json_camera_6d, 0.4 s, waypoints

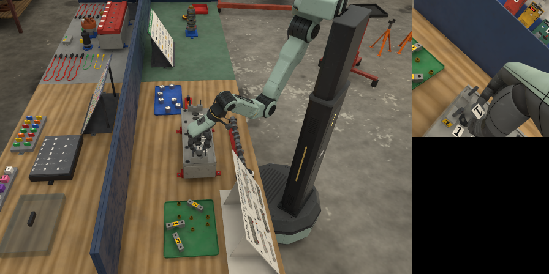R -33 48 1533, -1 74 67, -98 13 -16, 17, tips 20 30 149, 21 77 150, 8 54 76, -14 52 67. Base. Camera 1247, 2 -74 -67
{"arm": {"position": [-0.033, 0.048, 1.533], "rotation": [0.211, 0.660, -0.721, -0.977, 0.132, -0.165], "gripper": 0.017, "thumb": [0.020, 0.030, 0.149], "index": [0.021, 0.077, 0.150], "middle": [0.008, 0.054, 0.076], "ring": [-0.014, 0.052, 0.067]}, "base": [0.000, 0.000, 0.000]}

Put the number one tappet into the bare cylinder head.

{"arm": {"position": [-0.033, 0.050, 1.535], "rotation": [0.211, 0.658, -0.723, -0.977, 0.130, -0.167], "gripper": 0.001, "thumb": [0.022, 0.052, 0.143], "index": [0.025, 0.055, 0.143], "middle": [0.008, 0.053, 0.077], "ring": [-0.014, 0.051, 0.068]}, "base": [0.000, 0.000, 0.000]}
